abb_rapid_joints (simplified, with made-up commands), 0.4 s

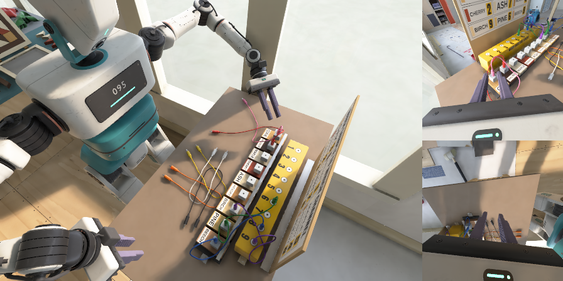R joints 91 76 -80 116 103 -87 -34, 400 -297 170, 7 25 -97, -96 26 0, 33. L joints 62 91 -85 102 147 -24 107, 517 378 111, 68 -52 -52, -60 -80 0, 27. Torso joints 341. Base. Camera 655 -271 788, -35 49 -80, 84 53 -4
T_ROB_R: MoveAbsJ [90.7,76.0,-80.3,115.7,103.5,-86.8,-34.2], v10, fine, tool0;
T_ROB_R: g_MoveTo 32.5;
T_ROB_L: MoveAbsJ [62.2,90.6,-84.6,102.1,147.2,-23.9,107.2], v10, fine, tool0;
T_ROB_L: g_MoveTo 26.5;
Set_torso [341.3];
Set_base [0.0,0.0,0.0];

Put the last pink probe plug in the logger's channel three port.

T_ROB_R: MoveAbsJ [86.8,75.9,-76.7,115.8,102.5,-87.1,-34.0], v40, fine, tool0;
T_ROB_L: MoveAbsJ [63.9,94.7,-70.2,106.1,113.7,-49.4,142.7], v200, fine, tool0;
T_ROB_L: g_MoveTo 29.5;
Set_torso [345.5];
